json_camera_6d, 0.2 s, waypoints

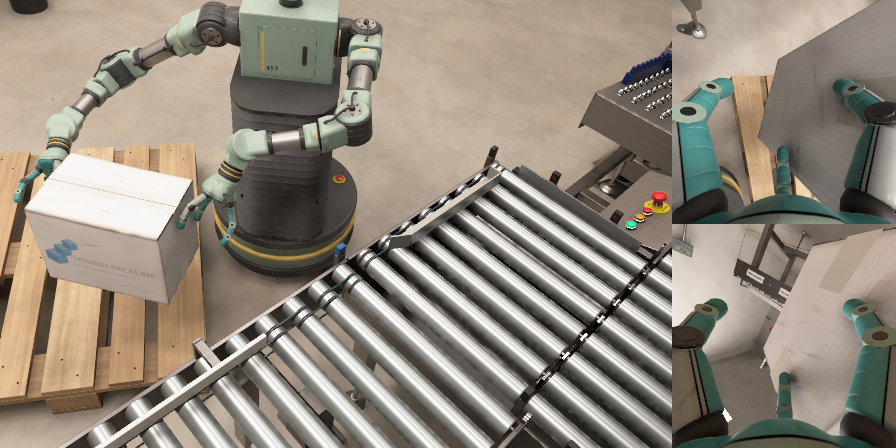R -760 -71 1545, 8 84 -53, 99 -3 11, 135, tips 0 -75 146, 66 40 146, -65 39 147. L -345 8 1498, -50 85 19, -52 -11 -85, 121, tips 0 67 147, 59 -34 147, -60 -36 146. Camera 1788, 9 -68 -73
{"right": {"position": [-0.760, -0.071, 1.545], "rotation": [-0.072, 0.535, 0.841, 0.994, -0.031, 0.106], "gripper": 0.135, "thumb": [0.000, -0.075, 0.146], "index": [0.066, 0.040, 0.146], "middle": [-0.065, 0.039, 0.147]}, "left": {"position": [-0.345, 0.008, 1.498], "rotation": [0.697, 0.522, -0.492, -0.517, -0.110, -0.849], "gripper": 0.121, "thumb": [0.000, 0.067, 0.147], "index": [0.059, -0.034, 0.147], "middle": [-0.060, -0.036, 0.146]}}

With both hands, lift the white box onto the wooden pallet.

{"right": {"position": [-0.767, -0.061, 1.601], "rotation": [-0.044, 0.556, 0.830, 0.998, -0.009, 0.059], "gripper": 0.142, "thumb": [0.000, -0.075, 0.146], "index": [0.056, 0.062, 0.142], "middle": [-0.079, 0.073, 0.128]}, "left": {"position": [-0.398, 0.023, 1.541], "rotation": [0.628, 0.579, -0.519, -0.533, -0.166, -0.830], "gripper": 0.142, "thumb": [0.000, 0.090, 0.141], "index": [0.059, -0.034, 0.147], "middle": [-0.100, -0.028, 0.130]}}
